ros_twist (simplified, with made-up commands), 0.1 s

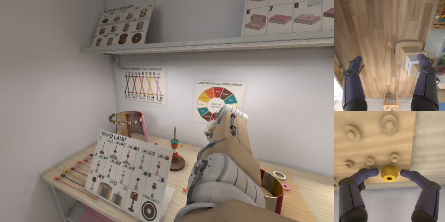R 16 -846 12, -10 -35 -93, 96 -27 0, 45, tips 0 -31 130, 0 31 131. L 435 362 296, 0 0 -100, 0 -100 0, 126, tips 0 75 146, 0 -74 147. Base. Head -69 19. Camera 55 -89 593, 34 -88 -33, -93 -36 0

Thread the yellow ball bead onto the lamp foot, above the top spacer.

right_twist: {linear: {x: 0.000, y: 0.000, z: 0.000}, angular: {x: 0.00, y: 0.00, z: 0.00}}
right_gripper: {position: 0.038}
right_thumb: {thumb_x: 0.000, thumb_y: 0.071, thumb_z: -0.008}
right_index: {index_x: 0.000, index_y: -0.057, index_z: -0.001}
left_twist: {linear: {x: 0.000, y: 0.000, z: 0.000}, angular: {x: 0.00, y: 0.00, z: 0.00}}
left_gripper: {position: 0.126}
left_thumb: {thumb_x: 0.000, thumb_y: 0.000, thumb_z: 0.000}
left_index: {index_x: 0.000, index_y: 0.000, index_z: 0.000}
cmd_vel: {linear: {x: 0.000, y: 0.000}, angular: {z: 0.00}}
head: {pan: 0.00, tilt: 0.00}
